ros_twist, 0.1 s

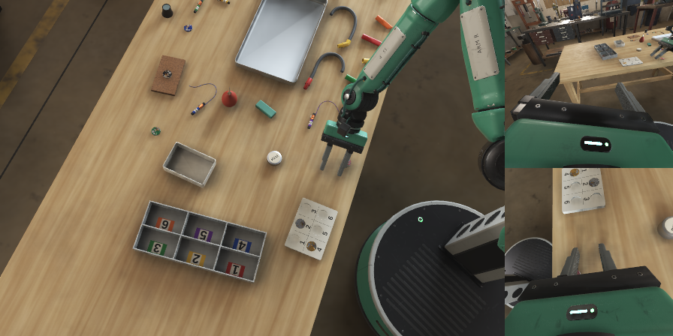R 208 -520 746, 63 32 -71, 46 -89 0, 39. L 455 88 972, 38 -90 -21, -90 -31 -31, 110. Base. Camera 709 -393 1945, -27 -21 -94, -73 69 5

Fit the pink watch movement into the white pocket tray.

right_twist: {linear: {x: 0.001, y: -0.003, z: 0.038}, angular: {x: 0.00, y: 0.00, z: 0.00}}
right_gripper: {position: 0.039}
left_twist: {linear: {x: 0.000, y: 0.000, z: 0.000}, angular: {x: 0.00, y: 0.00, z: 0.00}}
left_gripper: {position: 0.110}
cmd_vel: {linear: {x: 0.000, y: 0.000}, angular: {z: 0.00}}
